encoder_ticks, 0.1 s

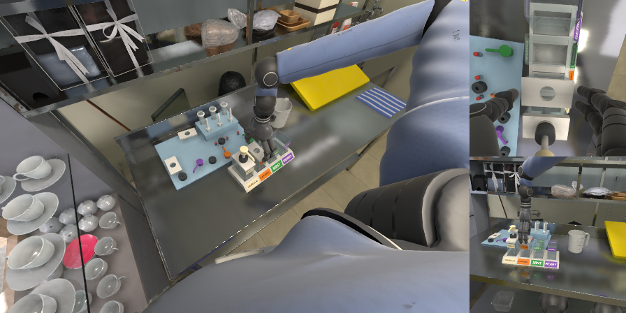R joints 106 58 -124 127 -69 -6 -38, 568 -343 154, 1 0 -100, -97 -25 -1, 108, tips 0 -66 177, 15 65 178, -15 64 178. Torso joints 849. Head -24 53. Camera 124 -38 806, 55 -23 -80, -40 -92 0
3249,2709,642,3498,1265,1979,1611,108,0,-66,177,15,65,178,-15,64,178,849,1780,2654

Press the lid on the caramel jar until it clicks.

3259,2712,648,3503,1255,1990,1615,108,0,-66,177,15,65,178,-15,64,178,849,1780,2653
